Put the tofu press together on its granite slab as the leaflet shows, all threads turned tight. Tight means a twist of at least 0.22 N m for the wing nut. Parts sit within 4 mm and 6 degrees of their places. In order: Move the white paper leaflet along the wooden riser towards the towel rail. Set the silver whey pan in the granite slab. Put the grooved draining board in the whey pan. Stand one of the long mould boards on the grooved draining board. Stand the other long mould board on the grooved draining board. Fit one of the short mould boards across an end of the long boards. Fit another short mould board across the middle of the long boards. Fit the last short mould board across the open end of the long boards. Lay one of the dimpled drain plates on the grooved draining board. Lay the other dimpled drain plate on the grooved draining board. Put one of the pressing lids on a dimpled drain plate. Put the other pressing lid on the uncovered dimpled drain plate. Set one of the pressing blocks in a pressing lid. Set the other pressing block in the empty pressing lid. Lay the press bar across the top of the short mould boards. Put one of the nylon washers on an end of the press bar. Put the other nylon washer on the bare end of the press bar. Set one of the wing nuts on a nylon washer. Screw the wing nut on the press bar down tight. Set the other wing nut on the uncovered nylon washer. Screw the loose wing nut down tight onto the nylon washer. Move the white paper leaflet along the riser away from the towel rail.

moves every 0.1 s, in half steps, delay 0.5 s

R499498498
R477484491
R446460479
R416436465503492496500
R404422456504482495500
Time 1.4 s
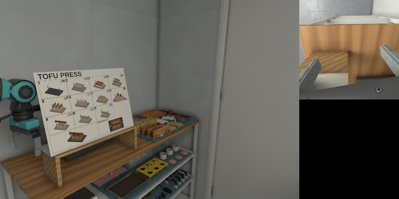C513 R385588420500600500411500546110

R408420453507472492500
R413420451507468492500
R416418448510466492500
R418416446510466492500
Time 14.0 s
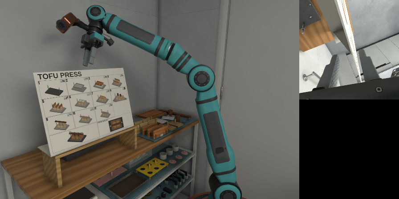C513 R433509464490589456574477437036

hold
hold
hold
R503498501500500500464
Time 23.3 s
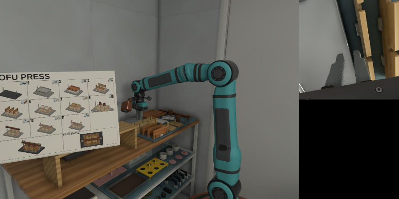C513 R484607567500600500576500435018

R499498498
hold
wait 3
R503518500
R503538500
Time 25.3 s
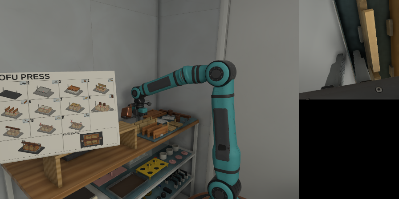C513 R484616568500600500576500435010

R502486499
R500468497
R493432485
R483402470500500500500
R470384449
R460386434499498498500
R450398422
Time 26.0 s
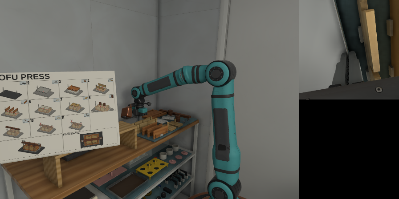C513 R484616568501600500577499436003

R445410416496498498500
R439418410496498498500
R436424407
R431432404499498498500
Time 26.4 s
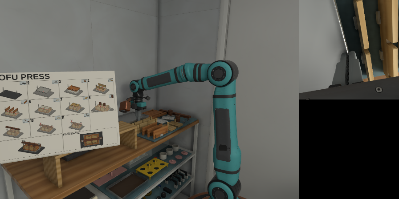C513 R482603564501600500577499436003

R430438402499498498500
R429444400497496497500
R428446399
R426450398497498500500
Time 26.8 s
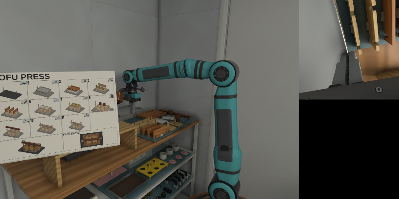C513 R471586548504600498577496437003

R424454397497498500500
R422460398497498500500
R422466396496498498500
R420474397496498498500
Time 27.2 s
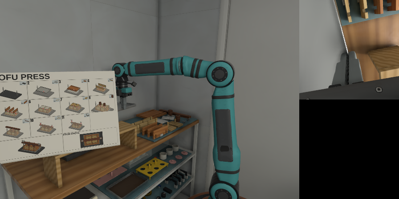C513 R459576532506600497578493438003

R419482395
R421502400499498498500
R424526407499498498500
R440564427
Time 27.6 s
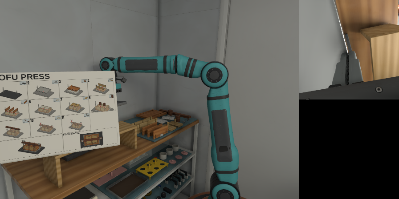C513 R446569514507600495579491439003

R457596452497498500500
R478618477
R492628493
R500630500
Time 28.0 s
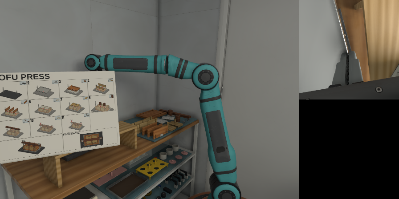C513 R432567497509599494579489440003

R504622502
R503586500
R503542500
hold
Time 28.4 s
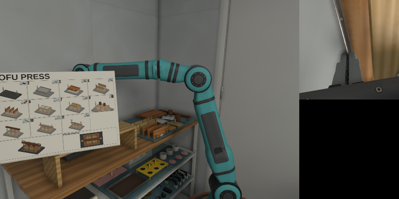C513 R425583488511599493580487442003

hold
hold
hold
hold
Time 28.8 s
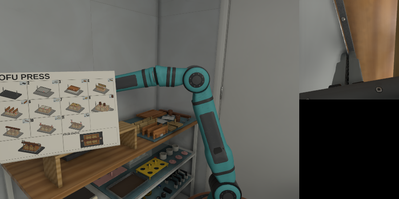C513 R425602489511599492580487442003

R504494502502500503500
hold
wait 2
R500496500
hold
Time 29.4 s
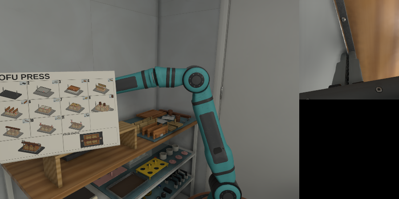C513 R425603489511599492580487441003

R500498500
R503502500
R503506500502500503500
R503510500
R503510500
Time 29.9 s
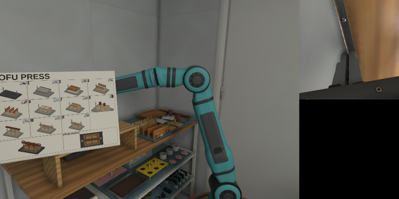C513 R425603489510599493580488441003

R503510500
R503510500
R503510500
R503510500
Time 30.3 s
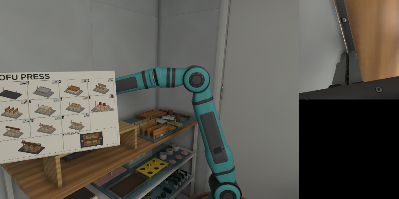C513 R425605489509599494580489441003

R503510500
R503510500
R502510499500500503500
R503510498500500503500
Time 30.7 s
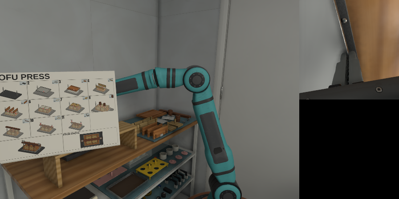C513 R425607489509599494580489441003

R503510498
R503512498
R504512499498500501500
R504512499
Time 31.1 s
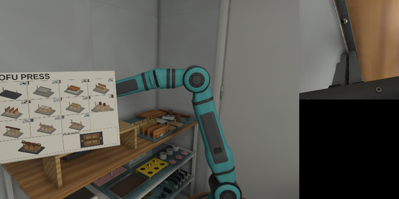C513 R425610489508600494580490441003

R503508500
hold
hold
hold
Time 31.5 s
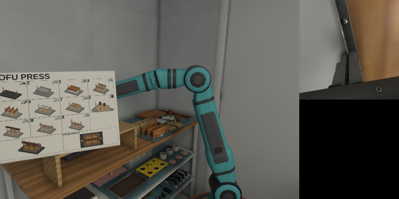C513 R425612489506600496580493441003

R503496500501500502500
hold
hold
hold
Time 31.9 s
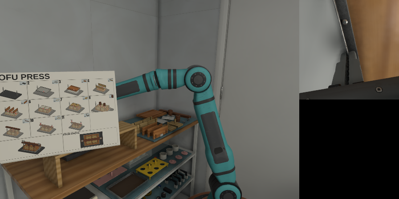C513 R425613489505600496581493441003

hold
R502498499498500497511
hold
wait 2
R504490499499500498500
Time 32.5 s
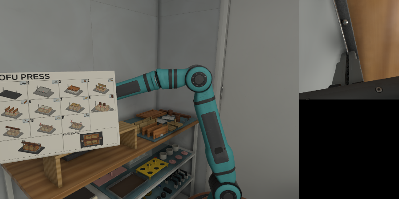C513 R425613489504600497581495441003

R503474500498500497500
R506456515
R518442549
R537442582
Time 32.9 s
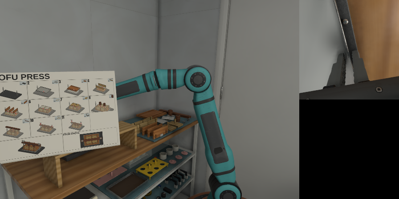C513 R425613489505600496581493441014

R553450607502502503500
R565464613505502506500
R571476614509502509500
R575484612511502512500
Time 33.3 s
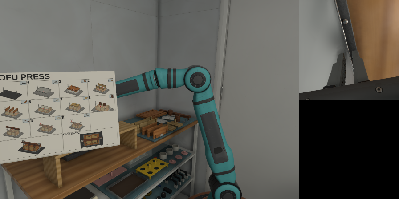C513 R426608491507600495581491441014

R578490609511502512500
R581494609512502513500
R583496608511502514500
R584498607511502514500
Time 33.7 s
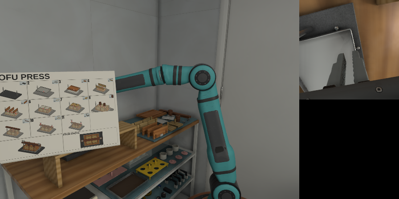C513 R435601510504600496580495440014

R587500607511502514500
R588502606512502513513
R589504603514502515500
R589504603514502515500
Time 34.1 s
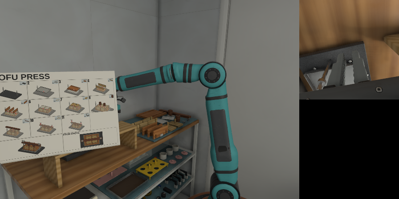C513 R447600526497600501580503439014

R590504603513502513500
R590506602513502513500
R590506602513502513500
R592506601513502513500
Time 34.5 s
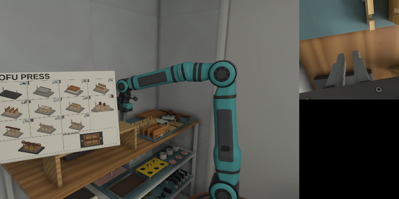C513 R463601546488599508578515439027

R592506601513502513500
R592504600513504513500
R591506599513504513500
R592506598513504513500
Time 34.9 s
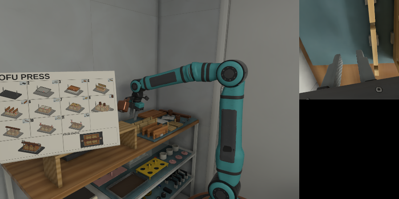C513 R478602564480597515576525440027

R592504598513502513500
R594504599513502513500
R594502599513502513500
R593504600512502511500
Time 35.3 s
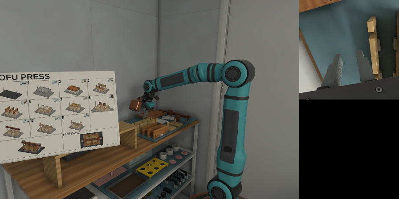C513 R493603581473594522573535441027

R592506598
R580508587
R553504557
hold
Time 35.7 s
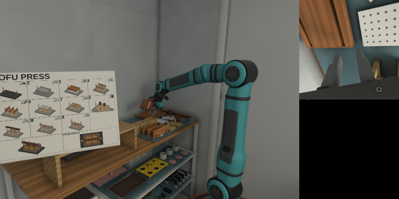C513 R508604597466590528569545443027

hold
hold
hold
hold
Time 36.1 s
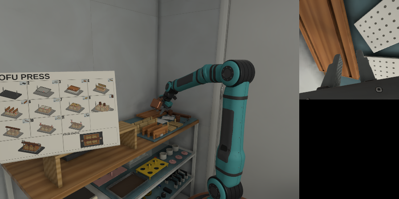C513 R522605612463588531567548444027

hold
R497498497
hold
hold
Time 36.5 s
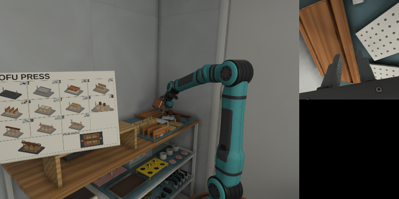C513 R523605613463588531567548444027

R500498497
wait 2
R493516504
R486534512
R482546515
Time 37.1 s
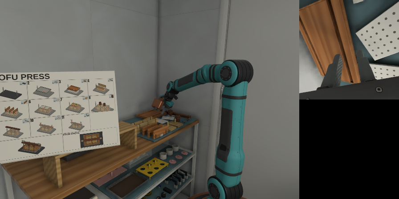C513 R523605613463588531567548444027

R483540514
R488526507
R493516504
hold
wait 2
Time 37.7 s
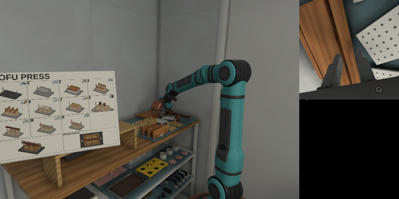C513 R520611615463588531567548444027

R500498497500500500473
hold
hold
hold
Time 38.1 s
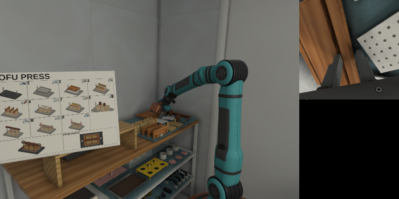C513 R519614616463588531567548444027

hold
hold
R499486498
R495470494
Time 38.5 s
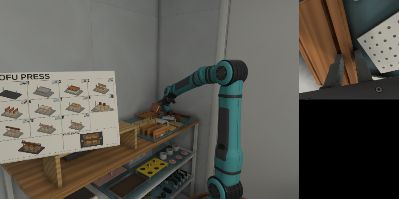C513 R519614616463588531567548444021

R474450472
R450436443
R428432417500500500500
R417436405
R415444402496498498500
R413448403496498498500
R415450402495498497500
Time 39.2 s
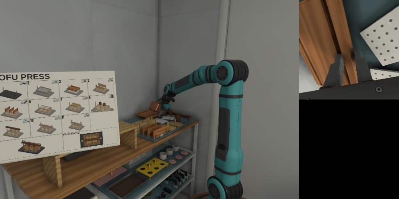C513 R517610614464588531568547444021

R414450400497498497500
R415450399497498497500
R414452400497496497500
R414454400495496497500
